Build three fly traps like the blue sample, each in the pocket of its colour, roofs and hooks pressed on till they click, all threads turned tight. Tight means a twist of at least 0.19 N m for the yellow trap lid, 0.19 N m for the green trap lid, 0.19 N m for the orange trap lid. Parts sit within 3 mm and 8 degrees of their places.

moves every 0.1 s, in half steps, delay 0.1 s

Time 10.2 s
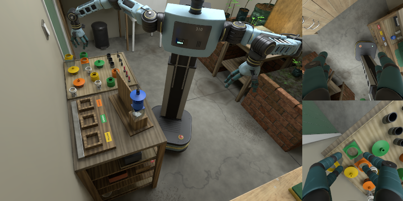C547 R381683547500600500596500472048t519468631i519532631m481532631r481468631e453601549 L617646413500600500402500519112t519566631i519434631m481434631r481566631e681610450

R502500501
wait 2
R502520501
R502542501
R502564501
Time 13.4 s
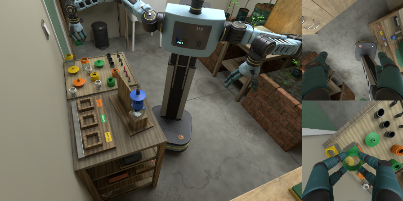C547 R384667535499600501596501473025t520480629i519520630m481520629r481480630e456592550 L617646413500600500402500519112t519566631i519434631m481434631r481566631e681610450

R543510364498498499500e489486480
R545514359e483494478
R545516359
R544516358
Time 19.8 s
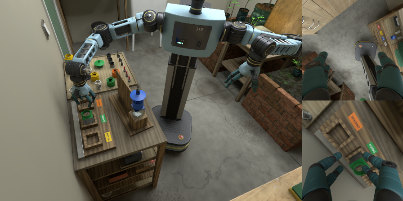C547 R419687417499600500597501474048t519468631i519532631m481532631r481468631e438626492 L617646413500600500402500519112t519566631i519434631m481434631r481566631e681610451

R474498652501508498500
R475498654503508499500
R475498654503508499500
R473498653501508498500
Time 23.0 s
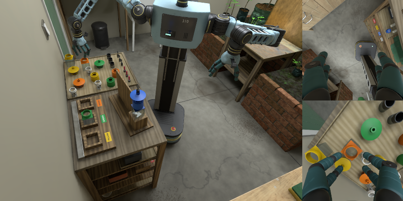C547 R388687527500600500591500460048t519468631i519532631m481532631r481468631e436585563 L602647435500600500402500519112t519566631i519434631m481434631r481566631e665610473

hold
hold
hold
hold
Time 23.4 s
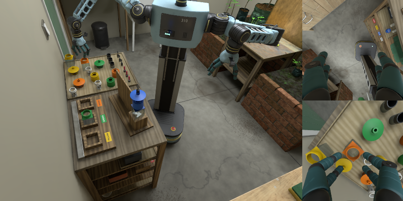C547 R386687528500600500591500460048t519468631i519532631m481532631r481468631e436585563 L600646436500600500402500519112t519566631i519434631m481434631r481566631e665610473

R503512503
R502530510
R502546510
R501554507
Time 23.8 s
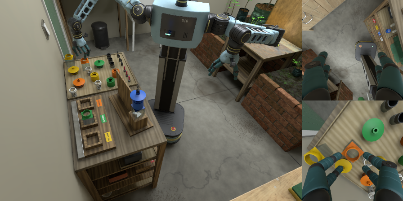C547 R387690529500600500591500460048t519468631i519532631m481532631r481468631e435586563 L601646436500600500402500519112t519566631i519434631m481434631r481566631e665610473

R500550504
R501542503t500506500i500494500m500494500r500506500
R502528501t500512500i500488500m500488500r500512500
Rt500509500i500492500m500492500r500508500
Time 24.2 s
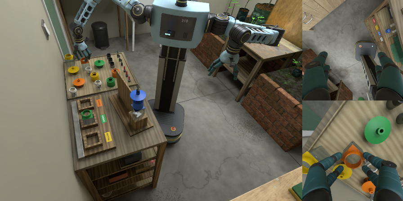C547 R387698529501600500591499460043t519470631i519529631m481529631r481471631e433589561 L601646436500600500402500519112t519566631i519434631m481434631r481566631e665610473

Rt500508499i500487497m500487497r500513497
R504502502t500517493i500472488m500472488r500528488
Rt500528487i500458476m500458476r500542476
Rt500529485i500458473m500458473r500543472
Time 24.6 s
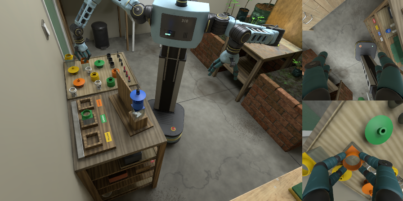C547 R387699529500600500591500460027t519479630i519521630m481521630r481479630e432590560 L601646436500600500402500519112t519566631i519434631m481434631r481566631e665610473

R501500503t499528486i500458474m500458474r500542473
Rt499527487i500459474
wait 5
R501500503
hold
hold
R501478503
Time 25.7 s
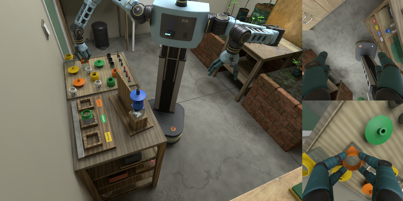C547 R387699529500600500591500460024t520480629i519520630m481521630r481479630e432590560 L601646436500600500402500519112t519566631i519434631m481434631r481566631e665610473

R502450501
R503414493e531464524
R506390481
R512380460t498525488i501459474m501458473r501542473
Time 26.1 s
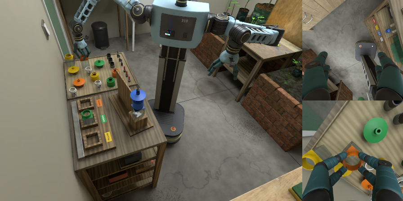C547 R387691529500600500591500459023t520481629i519520630m481521630r481479630e434587562 L601646436500600500402500519112t519566631i519434631m481434631r481566631e665610473

R519386439500502500500
R525412413
R529440389
R533470373e469508459
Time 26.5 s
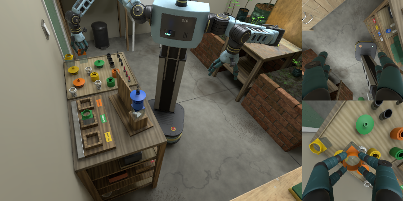C547 R389675519499600500591501459023t520481629i519520630m481521630r481479630e439580563 L601646436500600500402500519112t519566631i519434631m481434631r481566631e665610473

R535492363e456524449
R538504360498502499500e449538444
R538510360498502499500
R538510360
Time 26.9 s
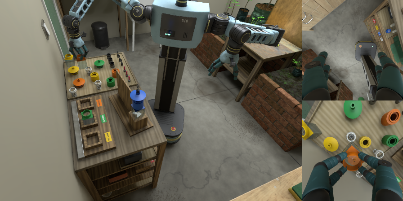C547 R394673497500600501591501458023t520481629i519520630m481521630r481479630e433582556 L601646436500600500402500519112t519566631i519434631m481434631r481566631e665610473

R538512360
R538510360
R538512360i501459474m501458473r501542473
R538512362497502501500i501459474m501458473r501542473
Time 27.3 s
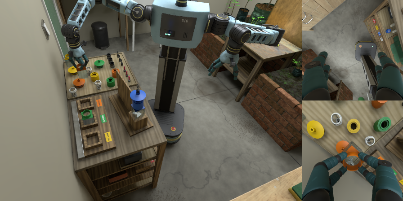C547 R400675475500600501591500458023t520481629i519520630m481521630r481479630e424592545 L601646436500600500402500519112t519566631i519434631m481434631r481566631e665610473

R536514361i501459474m501458473r501542473
R535516363497504501500i501459474m501458473r501542473
R537520364i501459474m501458473r501542473e515654374
R536524372i502459474m502458473r502542473
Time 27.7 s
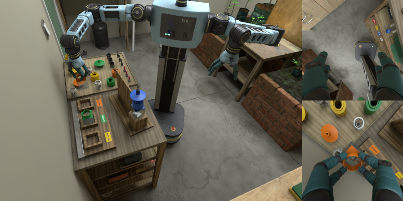C547 R405677453501600500590500457023t520481629i519520630m481521630r481479630e419616531 L601646436500600500402500519112t519566631i519434631m481434631r481566631e665610473

R536524383i502459474m502458473r502542473
R530524406499500502500i502459474m502458473r502542473
R524524432i502459474m502458473r502542473
R513524458i502459474m502458473r502542473
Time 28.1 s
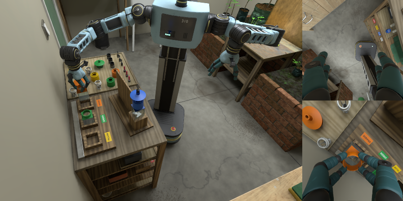C547 R409682436501600501590499456023t520481629i519520630m481521630r481479630e424632512 L601646435500600500402500519112t519566631i519434631m481434631r481566631e665610473

R508522475t498525489i502459474m502458473r502542473
R503520488i502459474m502458473r502542473
R502516494i502459474m502458473r502542473
R503512499i502459474m502458473r502542473
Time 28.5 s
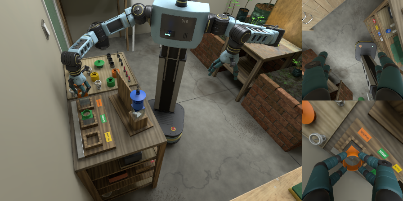C547 R410685431501600500590500456023t520481629i519520630m481521630r481479630e426635506 L601646436500600500402500519112t519566631i519434631m481434631r481566631e665610473

R502506501i502459474m502458473r502542473
Rt498524489i502460474m502459473r502542473
Ri502460474m502459473r502542473
Ri502460475m502459474r502542473
Ri502459474m502458473r502542473
R501500503i502459474m502458473r502542473
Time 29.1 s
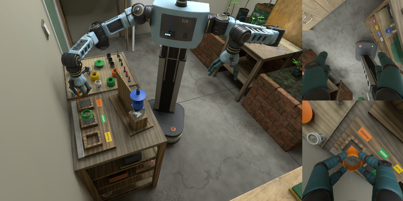C547 R411687431500600500590500456023t520481629i519520630m481521630r481479630e427635506 L601646436500600500402500519112t519566631i519434631m481434631r481566631e665610473

R499512502i502459474m502458473r502542473
R498524504i502459474m502458473r502542473
R498534504i502459474m502458473r502542473
R498536504i502459474m502458473r502542473
R501532503i502459474m502458473r502542473
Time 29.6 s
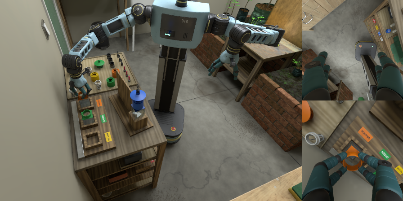C547 R410689431500600500590500456023t520481629i519520630m481521630r481479630e427636506 L601646436500600500402500519112t519566631i519434631m481434631r481566631e665610473

R501524503i502459474m502458473r502542473
R502514501i503459474m502458473r502542473
Ri503459474m503458473r503542473
Ri503459474m503458473r503542473
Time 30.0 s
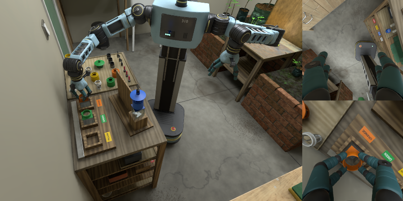C547 R410694431500600500590500456023t520480629i519520630m481521630r481479630e427637506 L601646436500600500402500519112t519566631i519434631m481434631r481566631e665610473

R501500503i503459474m503458473r503542472
Ri503459474m503458473r503542472
Ri503459474m503458473r503542472
Rt498519492i502467483m502466482r502534482
Rt499507498i501488496m501487496r501513496
Rt500499500i500501500m500501500r500499500
Rt500497500i500503500m500503500r500497500
Rt500496500i500504500m500504500r500495500
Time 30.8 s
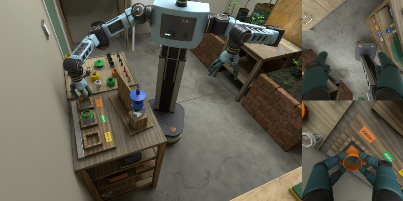C547 R410694431500600500590500456028t520478630i519522630m481523630r481477631e427637506 L601646436500600500402500519112t519566631i519434631m481434631r481566631e665610473

Rt499493501i500507500m500507500r500493500
Rt499492501i500508500m500507500r500493500
Rt499495501i500505500m500504500r500496500
R501494503i500502501
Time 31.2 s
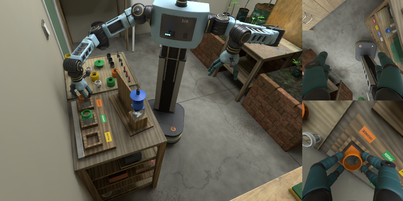C547 R410695431500600500590500456042t519471630i519529630m481529630r481470631e427638506 L601646436500600500402500519112t519566631i519434631m481434631r481566631e665610473

R501478503500502500500m500500501
R500458506t500498501i500502501m500502501r500498501
R490454528500504500500i500502500
R480460559497508501500m500502500
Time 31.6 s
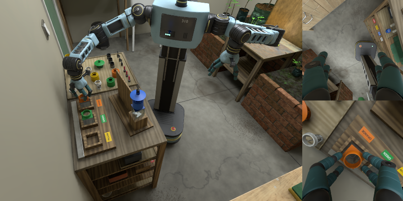C547 R410691431500600500590500456046t519469631i519531631m481531631r481469631e427637506 L601646436500600500402500519112t519566631i519434631m481434631r481566631e665610473

R465474596497512501500
R454482622498512499500
R447490638500514500500
R445492644500514500500
